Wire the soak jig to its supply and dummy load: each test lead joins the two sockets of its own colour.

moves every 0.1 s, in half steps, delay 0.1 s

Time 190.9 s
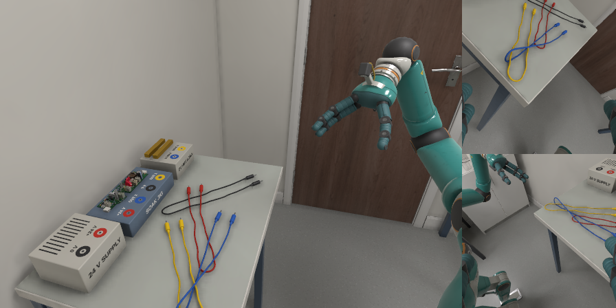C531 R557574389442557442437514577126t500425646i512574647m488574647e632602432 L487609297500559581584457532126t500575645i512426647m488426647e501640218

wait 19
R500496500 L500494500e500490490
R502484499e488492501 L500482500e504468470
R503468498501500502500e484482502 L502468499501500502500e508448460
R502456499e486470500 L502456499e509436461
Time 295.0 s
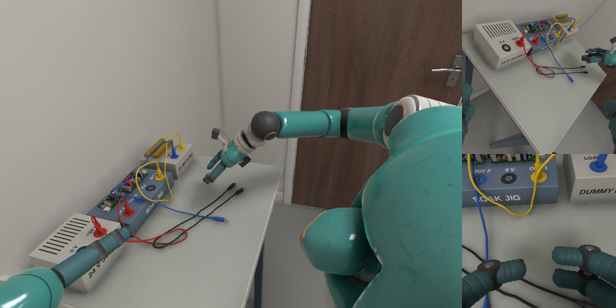C531 R478622421438577516525501597022t500480629i512519630m488519630e580595448 L448575305489559580580457543126t500575645i512426647m488426647e489587211

R526504442486502445500
R524506443485502444500
R521508446485500444500e410472484
R518510451486500448500e423450492
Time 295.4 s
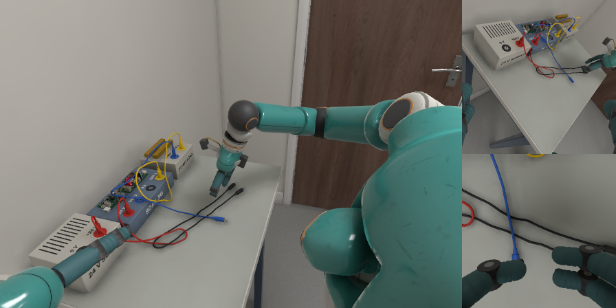C531 R485625408474596507527500596022t500480629i512519630m488519630e560593446 L449575305489559580580457543126t500575645i512426647m488426647e488587211

R516516464489500461500e449458494
R514522474493500474500e473478494
R509516486e489490497
R503506495497500497500
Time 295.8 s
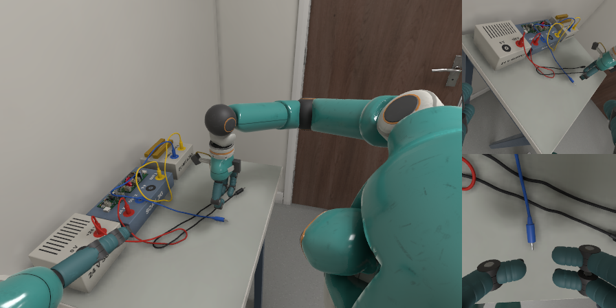C531 R489628401499600501527499596022t500480629i512519630m488519630e548585444 L449575305489559580580457543126t500575645i512426647m488426647e488587211

hold
hold
R489512499
R477524499
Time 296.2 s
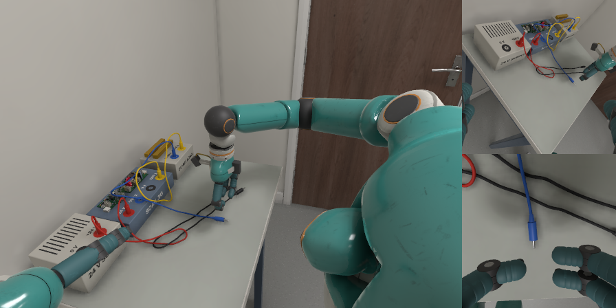C531 R489629400500600500527500596022t500480629i512519630m488519630e548584444 L449575305489559580580457543126t500575645i512426647m488426647e488587211

R473534497500498500500
R475538499
R482544500500498500500
R489544499
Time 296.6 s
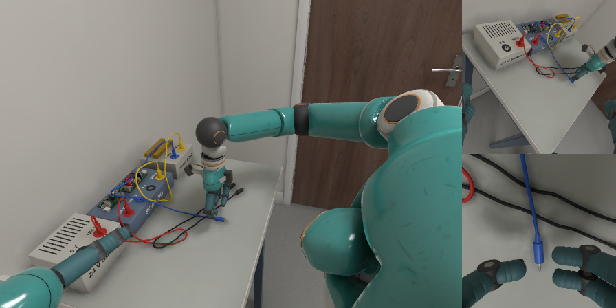C531 R484635400500600500526500597022t500480629i512519630m488519630e545588442 L448575305489559580580457543126t500575645i512426647m488426647e488587211

R496536498
R497526500
R500518500
R500512500
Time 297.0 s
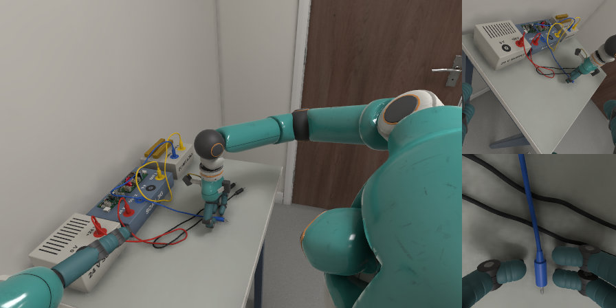C531 R482644400500600500526500597022t500480629i512519630m488519630e545591440 L449575305489559580580457543126t500575645i512426647m488426647e488587211

R500506500
hold
hold
Rt500504500i500496500m500496500
Rt500505500m500495500
